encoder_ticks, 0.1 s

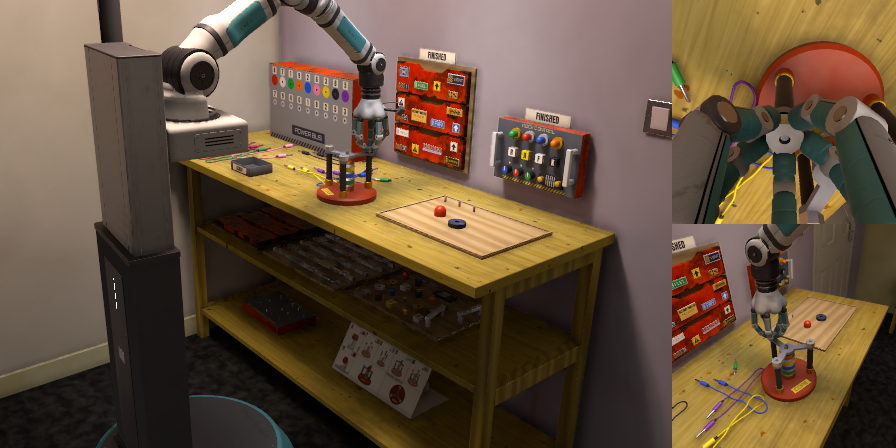R joints -12 51 78 0 51 -148, 688 127 159, 1 0 -100, -94 35 -1, 22, tips 0 -18 146, 18 -6 147, 12 16 147, -11 16 147, -18 -6 146. Torso joints 837. Base. Camera -573 -1649 704, 51 79 -35, 84 -54 1
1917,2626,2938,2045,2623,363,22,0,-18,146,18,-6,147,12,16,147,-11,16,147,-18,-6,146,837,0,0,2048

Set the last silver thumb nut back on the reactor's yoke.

1917,2630,2934,2049,2629,662,7,0,-7,141,3,-2,139,-1,4,138,-2,3,138,-5,2,138,837,0,0,2048
